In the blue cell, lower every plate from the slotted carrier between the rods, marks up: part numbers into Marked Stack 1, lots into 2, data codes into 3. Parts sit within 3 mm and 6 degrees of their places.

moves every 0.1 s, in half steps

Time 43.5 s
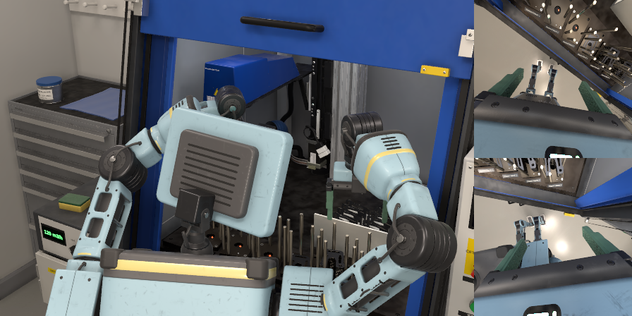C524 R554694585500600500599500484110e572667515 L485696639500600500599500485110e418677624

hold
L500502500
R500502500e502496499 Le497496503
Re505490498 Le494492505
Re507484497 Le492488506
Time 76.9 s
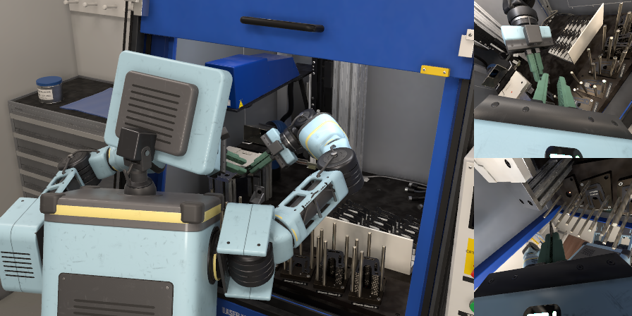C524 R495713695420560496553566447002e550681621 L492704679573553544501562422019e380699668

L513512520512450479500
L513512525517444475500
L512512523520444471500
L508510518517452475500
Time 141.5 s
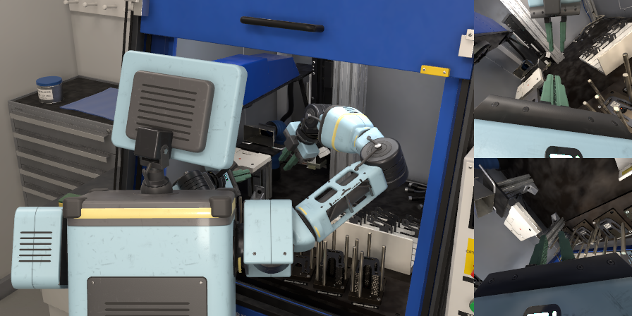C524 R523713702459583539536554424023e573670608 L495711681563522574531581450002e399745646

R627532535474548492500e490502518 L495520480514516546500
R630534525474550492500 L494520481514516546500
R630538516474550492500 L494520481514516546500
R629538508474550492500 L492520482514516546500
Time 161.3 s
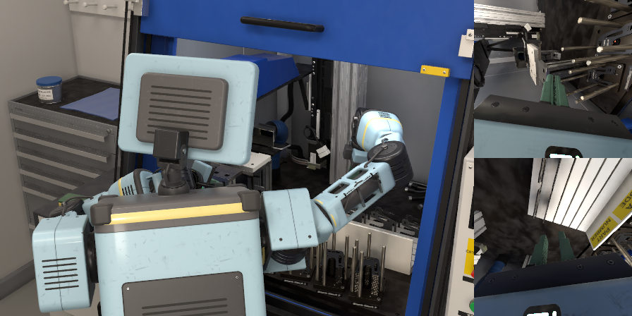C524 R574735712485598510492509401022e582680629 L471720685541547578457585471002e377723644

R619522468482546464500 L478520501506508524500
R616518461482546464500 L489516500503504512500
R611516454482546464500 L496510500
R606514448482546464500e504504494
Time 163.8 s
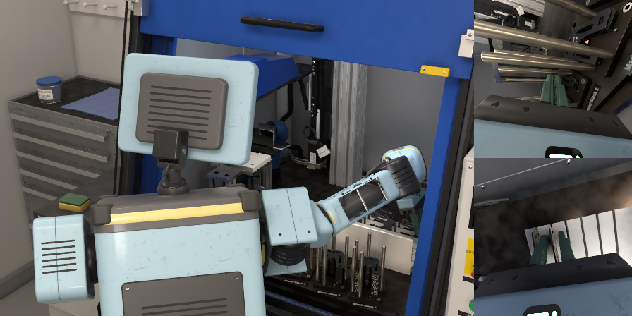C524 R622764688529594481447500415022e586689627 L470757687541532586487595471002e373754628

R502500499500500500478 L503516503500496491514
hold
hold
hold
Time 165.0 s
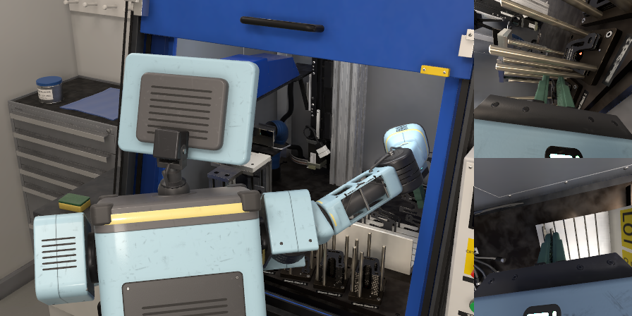C524 R621740689528595484450500414003e586682623 L473753681540530586491595471016e376757627

R428430559517466514500 L498392495498500501505e516450541
R402452566521456517500 L503384497496502500500e523440547
R391466564524454520500 L508390499492504497500e526442543
R382474555524454520500 L522410499481510493500
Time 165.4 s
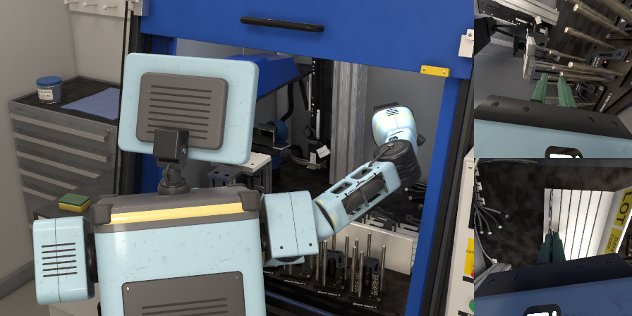C524 R601728703518598505477510403003e585677622 L473730680542532585491594468021e381745636

R376476547524456520500 L532428499471516489500
R373478535522458519500 L538444496463520486500
R372480527522460519500 L541450495460524483500
R366480519522460519500 L543450494458524484500
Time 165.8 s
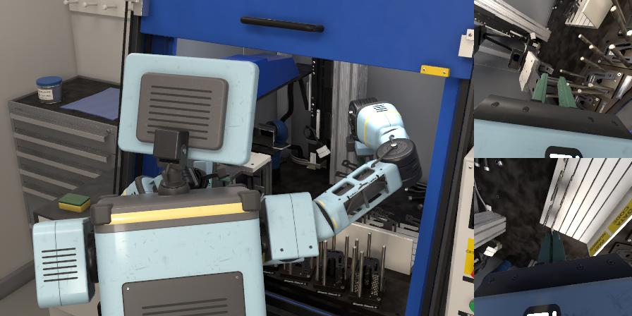C524 R574723711500597525506525403003e586676621 L481716679557548567494584446021e388737641

R364482511519460518500e504506498 L543450494458524484500
R363482502519460518500e504508498 L542452492460524485500
R363486494519462518500e502504499 L537456494465520485500
R364486485519462518500e502504499 L526468495475514489500
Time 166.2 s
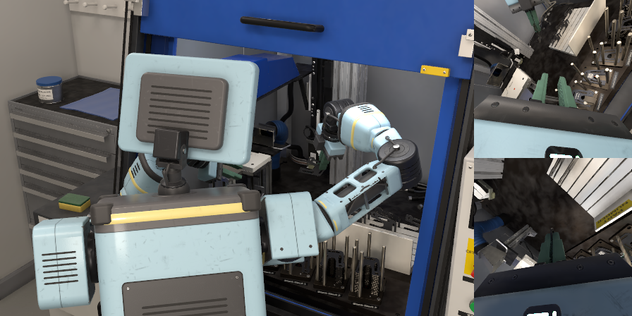C524 R545719711480591535529540413003e586676620 L490706678571557541491565424021e398730643

R362484476521462517500e500500500 L514480496486508493500
R364486467518464516500e499502503 L505492498
R367484459518464516500
R372486455518464516500 L500500500500500500500
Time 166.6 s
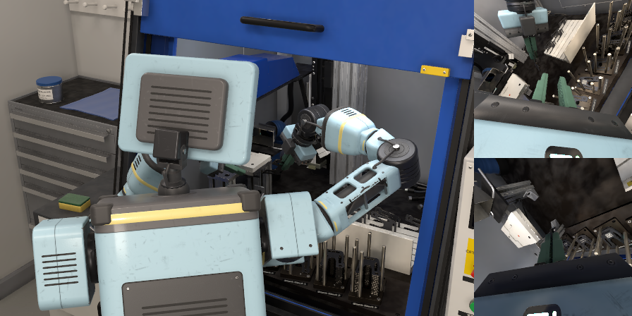C524 R516716704460583539545555430003e585676621 L492704677574557534490560421021e400728644

R381488450516466517500
R408492456512474512500
R438494469509482509500
R468496483
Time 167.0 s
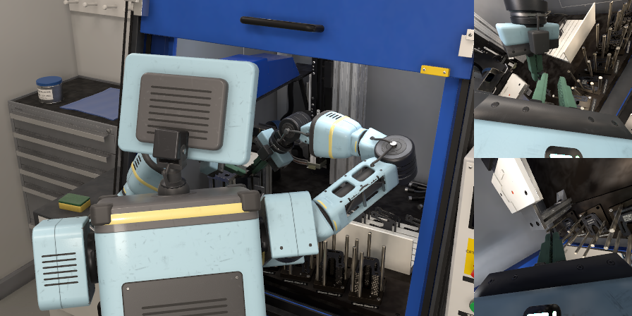C524 R496713695446575538552566446003e584674623 L492704677575557534490560421021e400728644

R490500493501496502500
hold
hold
L502500505504492494500
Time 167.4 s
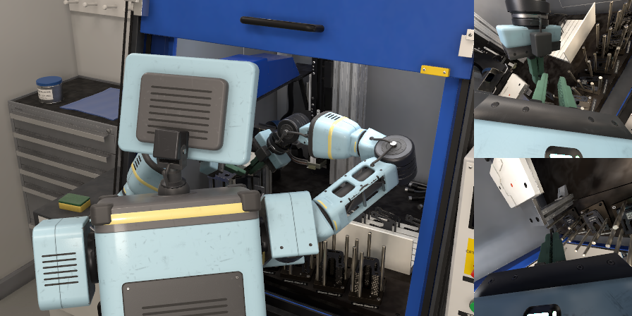C524 R495713695444574537553566447003e584675623 L492704677574557534490560421021e400728644

L505502511507482486500
L509506516511470475500
L513508520518458466500
L514510522521454460500
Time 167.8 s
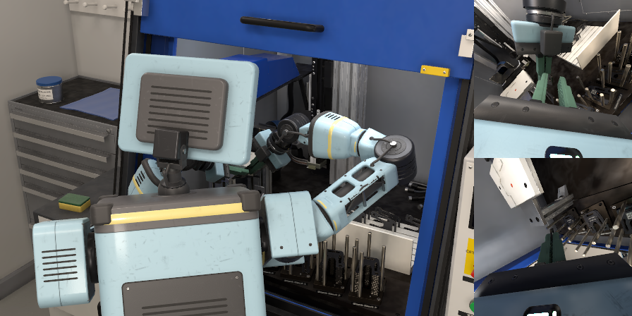C524 R495714695444574537553566447003e584675623 L494705681573541555518566427021e401737640

L512510521522456462500
L507508516519464469500
L505504511514474478479
L501502506508486488500
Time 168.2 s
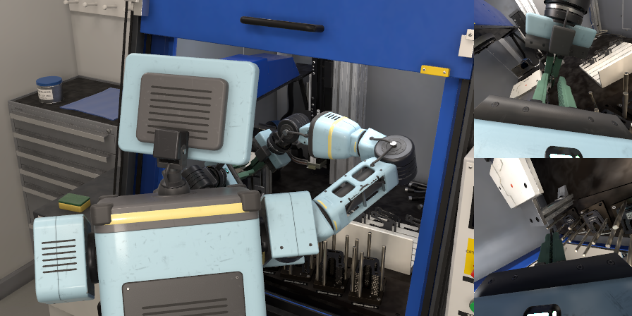C524 R495713695444574537553566447003e584675623 L496706684562516577551567445013e406750632

L499502503
R498498501
R498498501498500501520
hold
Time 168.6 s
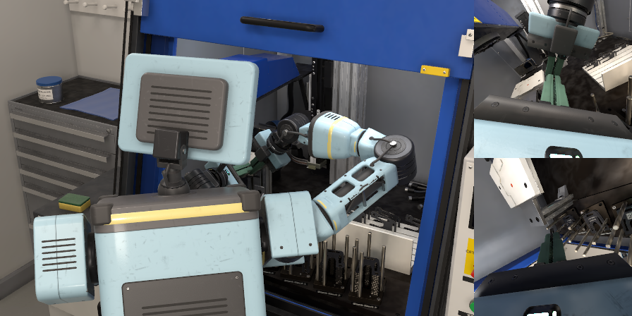C524 R495713695444574537553566447011e584674623 L496707685561514578553566447002e406751632

hold
hold
R502500499
R509490496
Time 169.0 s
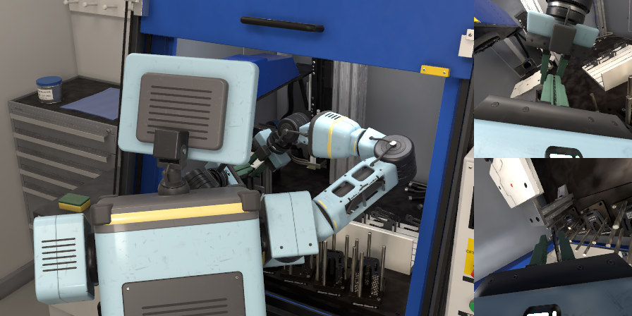C524 R495713695444574537553566447023e584674623 L496707685561514578553566447002e406751632

R523480492500502500500
R547476501497510499500 L501500497502502504500
R573480515490518498500 L500504496505504511500
R593494537483528497500e512514488 L498512490508508523500
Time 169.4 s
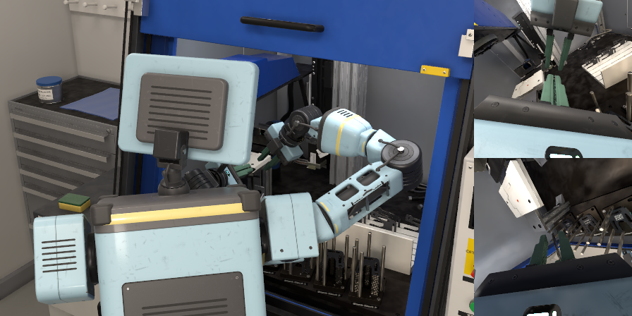C524 R507708696449577539548563439023e587676619 L496708684562516577548570447002e405751632

R607512553480536496500 L495518485511512534500
R613522557480540494500 L493520484513514543500
R618524552477542493500 L494522481514516546500
R623528543477542493500 L493520479514516546500
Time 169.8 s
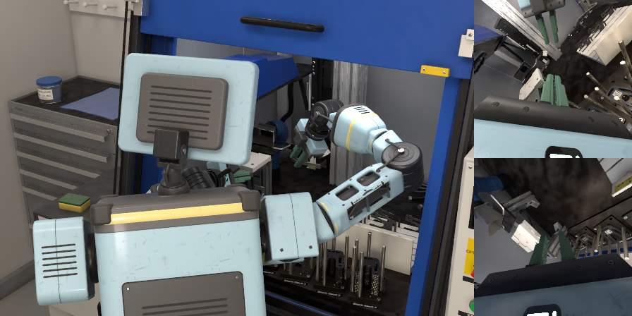C524 R532713708463585539529550418023e587677618 L494712680563528572517586452002e398744637

R626532536477544493500 L493522479514516546500
R629534528474548492500e496504511 L494522481514516546500
R632536520474550490500 L494522481514516546500
R631540509472550491500 L492522482514516546500
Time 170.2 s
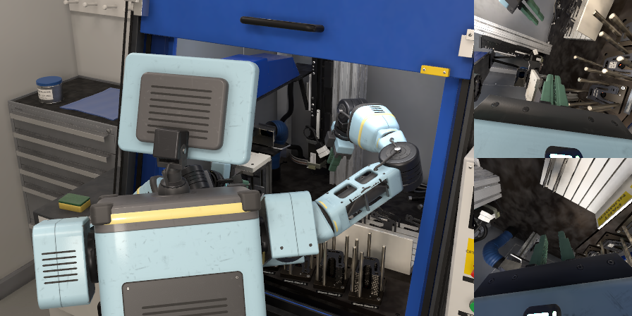C524 R560720713480593531500532405023e587678620 L493717676559542569481590462002e394734642

R629542499472552491500 L489522481514516546500
R626546487472554491500 L492522482513516543500
R619548477472554491500 L493524485512512536500
R609550464472554491500 L496522491506508524500
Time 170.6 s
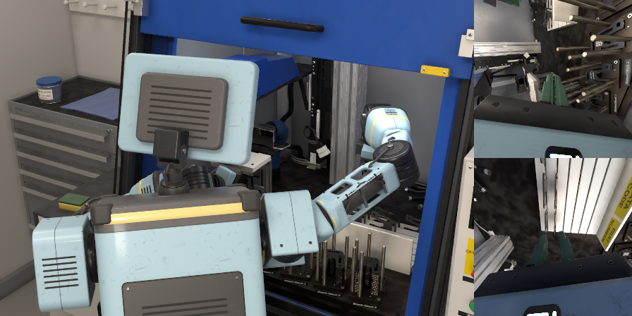C524 R586730710495599515463512408023e585678624 L491722672553552568452584473002e392725645

R595552457472554491500 L498516495503504512500
R573554458476544491500 L499510498
R551552466481532493500
R528538479489520496500
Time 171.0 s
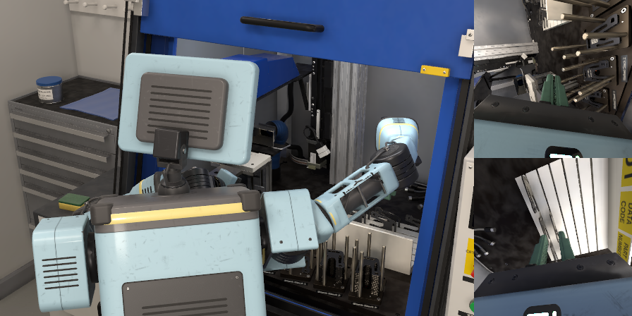C524 R600742702502600499438500422023e584681626 L491724672552553567449582475002e392724645

R511522491495508498500
hold
R500502500
hold
hold
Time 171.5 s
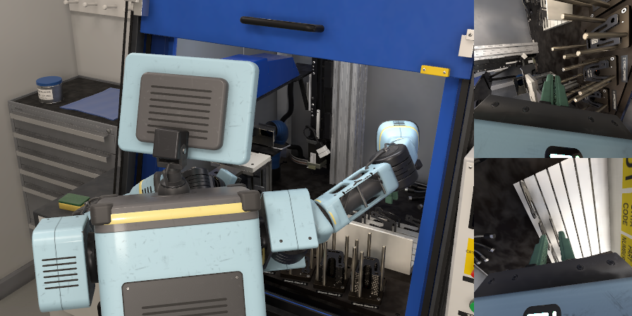C524 R601744701502600498437500423023e584681627 L491723672552553567449582474002e392724645

R501508502500496500500 L499504498
R501520502500490500500 L499512498
R501534502501484497500e506518499 L499532498
R500546500501484497500 L500552500
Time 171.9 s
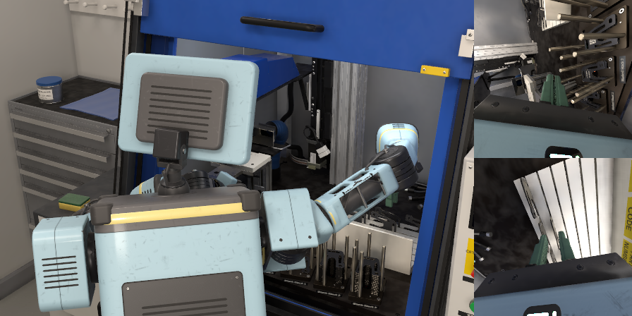C524 R601748701503600498442500418023e585683627 L491727672552553567449582474002e391727645

R502554499500490500500 L500572500500498496500
R502554499500496500500 L503580501501496488500
R502550499500498500500 L502588505503488472500
R502542499 L504584509503482459500
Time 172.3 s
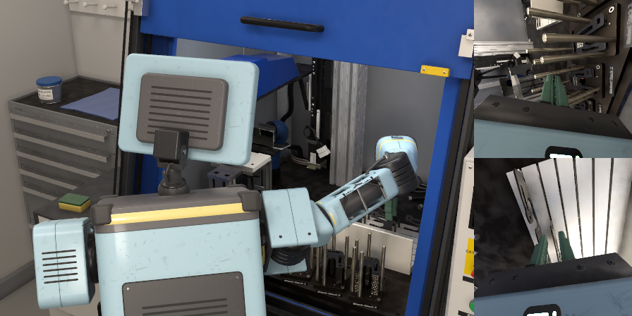C524 R601759701503600498446500416023e585687628 L491744672554547570459587473002e388741639

R502532499 L505576506502482455500
R500520500 L502562505502484460500
R501510502 L502544504501488473500
R500504500500500500478 L503526501501492487514
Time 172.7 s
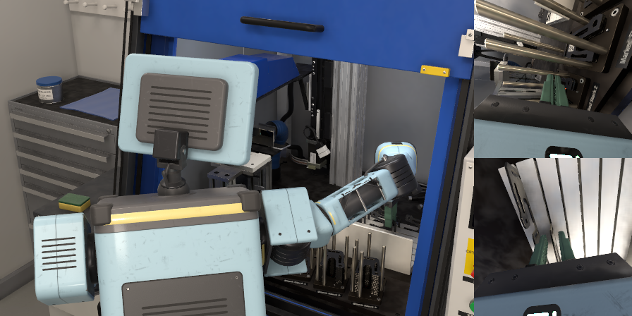C524 R601764701503600498446500416023e585689629 L492758673556531577488595471002e386759627

L503510501
R502500499
L498500501500500500500
R500498500 L500500500
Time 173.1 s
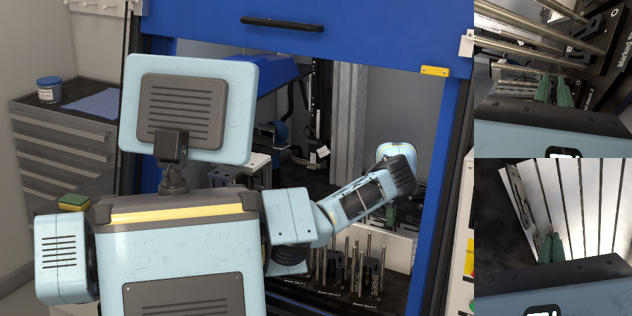C524 R602764701503600498446500416003e585689629 L492759673556529578491595471016e386761625

R498486501 L504500494
R500468500 L507500486
R500438500 L511498475
R498408501 L512492468
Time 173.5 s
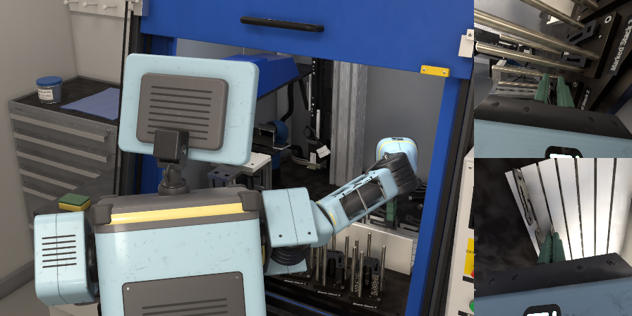C524 R602757701503600498446500416002e585687628 L493759671556529578491595471016e388762625

R489390505503496501500 L509470472
R478390510504490505500e495468494 L502444479500500500503
R451406527511476510500 L498412490
R421428540517464514500 L498390496
